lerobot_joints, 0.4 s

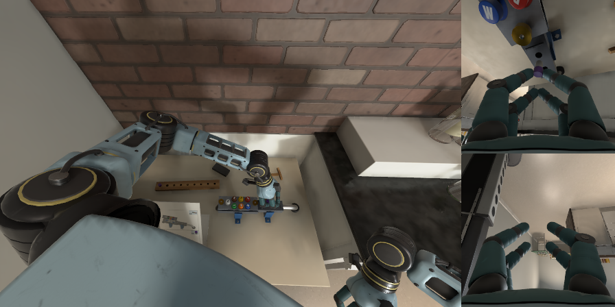R joints 58 66 -94 127 88 -100 136, 191 -268 1063, -61 -20 -76, 31 -95 0, 26, tips 18 -21 131, 19 21 131, -19 20 131, -19 -21 131. L joints 64 34 -99 99 -107 48 72, 405 14 991, 1 -42 -91, 99 10 -4, 11, tips 18 13 131, 19 -14 131, -19 -6 131, -19 6 131. Torso joints 925. Base. Camera 118 37 1617, 52 31 -80, 50 -86 0
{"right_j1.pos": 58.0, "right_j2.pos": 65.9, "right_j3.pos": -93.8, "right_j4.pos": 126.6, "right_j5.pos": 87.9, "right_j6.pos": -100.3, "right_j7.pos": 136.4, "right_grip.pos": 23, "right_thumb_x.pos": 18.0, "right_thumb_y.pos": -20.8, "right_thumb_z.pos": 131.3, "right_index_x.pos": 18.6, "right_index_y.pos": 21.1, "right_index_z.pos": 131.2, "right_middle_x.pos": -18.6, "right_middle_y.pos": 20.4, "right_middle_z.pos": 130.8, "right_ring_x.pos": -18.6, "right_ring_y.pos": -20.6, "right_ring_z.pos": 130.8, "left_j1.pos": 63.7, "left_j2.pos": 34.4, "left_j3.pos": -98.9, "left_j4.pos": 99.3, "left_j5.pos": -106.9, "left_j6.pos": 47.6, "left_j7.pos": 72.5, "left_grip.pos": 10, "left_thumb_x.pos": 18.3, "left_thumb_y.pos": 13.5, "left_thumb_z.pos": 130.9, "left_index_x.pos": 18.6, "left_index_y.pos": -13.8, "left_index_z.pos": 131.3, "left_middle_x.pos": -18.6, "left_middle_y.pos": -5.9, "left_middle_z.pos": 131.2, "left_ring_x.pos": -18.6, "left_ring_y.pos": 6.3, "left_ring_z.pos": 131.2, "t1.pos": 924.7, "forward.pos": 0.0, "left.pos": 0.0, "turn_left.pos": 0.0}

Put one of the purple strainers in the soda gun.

{"right_j1.pos": 58.1, "right_j2.pos": 66.0, "right_j3.pos": -93.8, "right_j4.pos": 126.7, "right_j5.pos": 88.0, "right_j6.pos": -100.3, "right_j7.pos": 136.5, "right_grip.pos": 23, "right_thumb_x.pos": 18.0, "right_thumb_y.pos": -20.8, "right_thumb_z.pos": 131.3, "right_index_x.pos": 18.6, "right_index_y.pos": 21.6, "right_index_z.pos": 131.5, "right_middle_x.pos": -18.6, "right_middle_y.pos": 20.1, "right_middle_z.pos": 130.6, "right_ring_x.pos": -18.6, "right_ring_y.pos": -20.7, "right_ring_z.pos": 130.8, "left_j1.pos": 61.8, "left_j2.pos": 31.0, "left_j3.pos": -99.9, "left_j4.pos": 90.9, "left_j5.pos": -98.8, "left_j6.pos": 46.5, "left_j7.pos": 64.8, "left_grip.pos": 0, "left_thumb_x.pos": 18.3, "left_thumb_y.pos": 10.3, "left_thumb_z.pos": 130.0, "left_index_x.pos": 18.6, "left_index_y.pos": -8.9, "left_index_z.pos": 129.9, "left_middle_x.pos": -18.6, "left_middle_y.pos": 0.5, "left_middle_z.pos": 128.3, "left_ring_x.pos": -18.6, "left_ring_y.pos": 0.0, "left_ring_z.pos": 128.3, "t1.pos": 924.0, "forward.pos": 0.0, "left.pos": 0.0, "turn_left.pos": 0.0}
